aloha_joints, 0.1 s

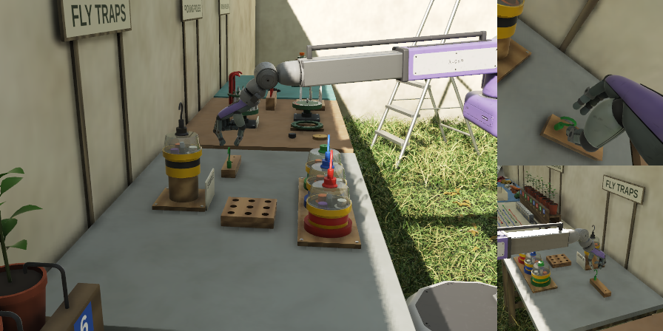R joints -8 86 275 -13 -51 22, 906 108 111, -1 0 -100, 99 -15 -1, 29, tips 15 26 122, 24 69 123, 6 69 123, -8 31 79, -18 32 71. Torso joints 672. Base. Camera 766 1631 521, 5 -95 -30, -100 -5 0
[-0.146, 1.493, 0.275, -0.230, -0.889, 0.391, 0.31, 0.015, 0.026, 0.122, 0.024, 0.069, 0.123, 0.006, 0.069, 0.123, -0.008, 0.031, 0.079, -0.018, 0.032, 0.071, 0.672, 0.000, 0.000, 0.000]

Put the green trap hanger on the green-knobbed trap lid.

[-0.148, 1.491, 0.273, -0.231, -0.882, 0.395, 0.31, 0.015, 0.026, 0.122, 0.024, 0.069, 0.123, 0.006, 0.069, 0.123, -0.009, 0.032, 0.078, -0.017, 0.032, 0.070, 0.672, 0.000, 0.000, 0.000]
